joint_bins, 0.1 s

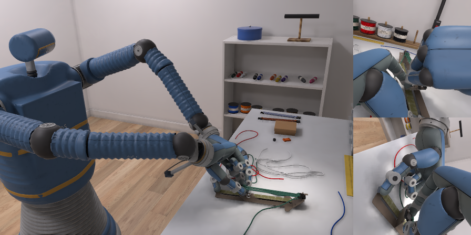R joints 91 12 83 40 -46 -41 -100, 995 -8 62, 64 13 -76, -11 99 7, 5, tips 28 53 198, 30 96 200, 11 72 101, -19 68 90. L joints 115 1 14 73 -47 18 80, 949 15 28, 22 -70 -68, -97 -24 -7, 50, tips 30 -25 198, 27 -130 200, 11 -72 101, -19 -69 90. Torso joints 59. Camera 1230 -939 729, -43 82 -39, 89 44 -4

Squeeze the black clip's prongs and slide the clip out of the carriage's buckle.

128 127 129 125 128 127 127 0 128 128 128 128 128 128 128 128 128 128 128 128 128 128 128 128 128 128 128 58 128 130 128 128 127 128 128 128 128 128 128 128 128
